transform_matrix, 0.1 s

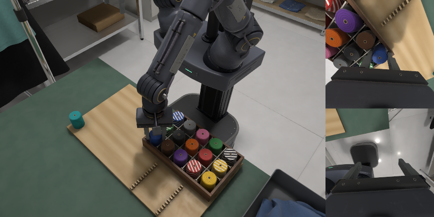R 281 -301 261, 0 0 -100, 0 -100 0, 110. L 508 226 78, 0 0 -100, 76 -65 0, 44. Base. Camera 806 611 780, -43 -49 -76, -75 66 -1
right matrix: 1.000 0.000 -0.002 0.281 0.000 -1.000 0.000 -0.301 -0.002 0.000 -1.000 0.261; gripper: 0.110
left matrix: 0.648 0.762 -0.002 0.508 0.762 -0.648 -0.002 0.226 -0.002 0.000 -1.000 0.078; gripper: 0.044
base: 0.000 0.000 0.000

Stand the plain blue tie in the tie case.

right matrix: 1.000 0.000 -0.001 0.281 0.000 -1.000 0.000 -0.301 -0.001 0.000 -1.000 0.261
left matrix: 0.648 0.762 -0.003 0.508 0.762 -0.648 -0.001 0.226 -0.003 -0.001 -1.000 0.072; gripper: 0.057
